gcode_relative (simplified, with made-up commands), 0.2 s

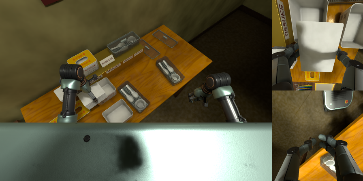R 365 -360 146, -1 0 -100, 8 100 0, 5, tips 0 -11 145, 12 11 147, -12 11 147. L 391 271 180, 0 0 -100, -77 -63 0, 92, tips 0 56 146, 12 -53 147, -12 -53 147. Base. Head 0 65. Camera 113 0 834, 42 0 -91, 0 -100 0

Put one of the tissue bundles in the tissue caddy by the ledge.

T1 G91 G1 X0.1 Y-0.4 Z-0.2 A0.0 B0.0 C0.0 S4.8
T2 G91 G1 X18.4 Y-39.9 Z3.0 A0.0 B0.0 C0.0 S76.6
